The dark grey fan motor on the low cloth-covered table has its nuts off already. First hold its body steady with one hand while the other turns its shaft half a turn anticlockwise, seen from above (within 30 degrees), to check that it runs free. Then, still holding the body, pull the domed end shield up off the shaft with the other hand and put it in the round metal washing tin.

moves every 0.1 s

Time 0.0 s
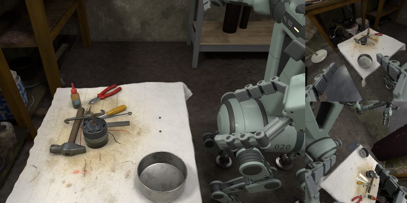C537 R539574495509560420420457458116e583592587 L534575340431560540546493589116e626607322

R500500500500500500494 L500500500500500500460
R499502499499501500500 L499503502500501501460
R498505499497502500500 L497507505501502502460
R495510497495504499500 L493514509502504505500
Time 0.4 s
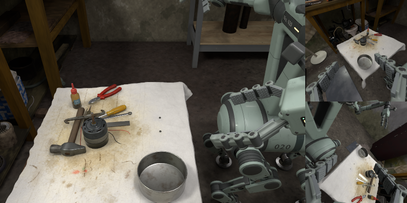C537 R539575495508557418419456462110e584593587 L533577341430558542548494588102e627608322

R492516495492506499500 L489522515502507508460
R490521492489508499500 L485531520502510510460
R488525492486510498500 L482535524501512512460
R486527490486510498500 L478537527500513512464
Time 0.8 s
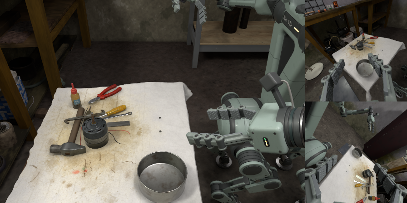C537 R534585491498542409414453481110e594600590 L526591351430546554562501579075e629620328

R485527489486511498500 L475536528499513512500
R484527488486512498500 L473534527497513511500
R484528488487512498500 L471532528495513509500
R483528487487512498500 L469529528492513508500
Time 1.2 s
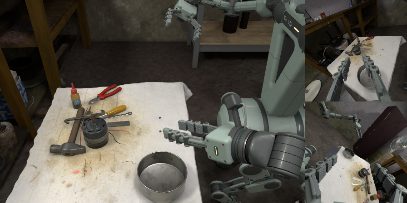C537 R527597486482523404411454506110e604608591 L513606363436539566575515564040e626626331

R482528485487512497500 L467527527490513507500
R481529484488513497500 L466523526489512506500
R480529482489514497500 L465520525488512504500
R479529481489514496500 L466516524486511503500
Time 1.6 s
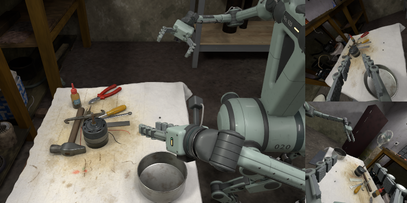C537 R518610478464506407413462531110e607619587 L498615375447547570585530544040e612620328

R478529480489513496500 L467513523485510502500
R477529478490514496500 L468511522485510501500e451492510
R475529477491515495500 L469510521485510500500
R474529475492515494500 L470508520484509499500
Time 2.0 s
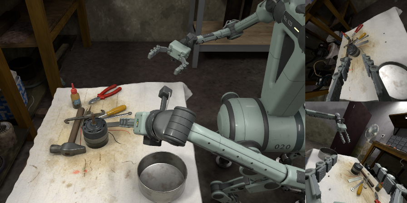C537 R508623468445496417420474554110e605633577 L484620385458562566590538522040e591616332

R473529474493515494500 L471505520484508498500
R472528472493515493500e459493488 L471504520484508498500
R472527471494515492500e454491483 L473504520484508498500
R471528471497515491500e454496475 L474504520484508497500
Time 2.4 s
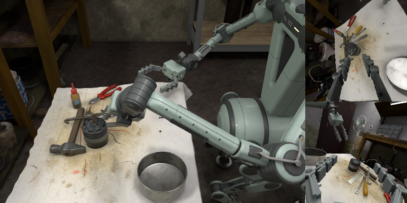C537 R496635456427495432433489573110e591634569 L472622394468578554593537501040e569611343

R470527470498515491500e458502466 L476503520484508497500
R470526468500514490500e461504460 L476503521483508497500
R471522467501514489500e465504455 L477502521483507497500
R472521468502514489500e467503452 L479503522484507497500
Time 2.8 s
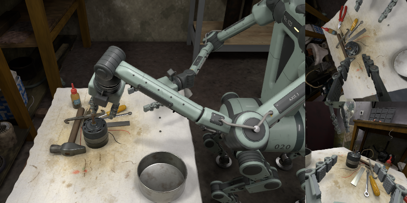C537 R483646442414506450450498586110e575637552 L462624404479591537594530480040e552602358

R472519468503514489500 L480503522484507497500
R472517470504512489500 L480503523483506496500
R472516472503509490500 L481503524483506496500
R473516478503507493500 L483504523484506497500
